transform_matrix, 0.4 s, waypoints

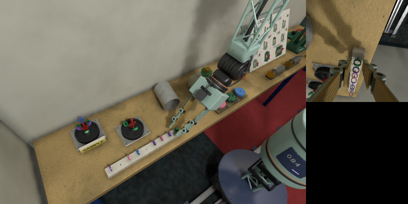R 530 -394 56, 61 0 -79, -1 100 0, 33. Camera 865 -146 718, -38 -50 -78, -84 54 5
matrix: -0.790 -0.006 0.613 0.530 -0.006 1.000 0.002 -0.394 -0.613 -0.002 -0.790 0.056; gripper: 0.033

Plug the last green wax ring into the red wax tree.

matrix: -0.791 -0.006 0.612 0.529 -0.006 1.000 0.002 -0.394 -0.612 -0.002 -0.791 0.055; gripper: 0.023
